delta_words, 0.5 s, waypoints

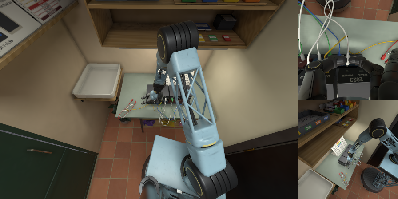R 54 893 559, -8 100 -1, -100 -8 1, 3, tips 0 -15 157, 30 124 158, 0 11 159, -30 126 156. Base. Camera 999, 0 83 55, 100 0 0

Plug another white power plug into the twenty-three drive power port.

R down 3 away 14 tipaway 0 close 3t500517489i500502498m500472480r500500500 B500500500
